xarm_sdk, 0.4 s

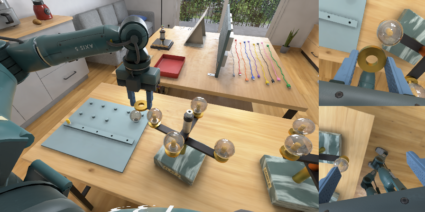R 330 -440 371, -1 -1 -100, -78 -62 1, 110. L 402 263 256, 0 0 -100, 20 -98 0, 45. Base. Head 28 42. Camera 103 39 577, 66 35 -67, 47 -88 0
right.set_servo_cartesian([330.1, -440.5, 370.9, 179.1, 0.1, -51.7])
right.set_gripper_position(850)
left.set_servo_cartesian([401.9, 262.5, 256.0, -179.8, 0.2, 11.7])
left.set_gripper_position(347)
base.move(0.0, 0.0, 0.0)
head.move(27.9, 42.1)

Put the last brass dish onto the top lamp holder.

right.set_servo_cartesian([330.0, -440.6, 370.8, 179.2, 0.1, -51.7])
left.set_servo_cartesian([405.2, 168.8, 299.1, -180.3, 0.5, 16.2])
left.set_gripper_position(287)
base.move(0.2, 0.1, 0.0)
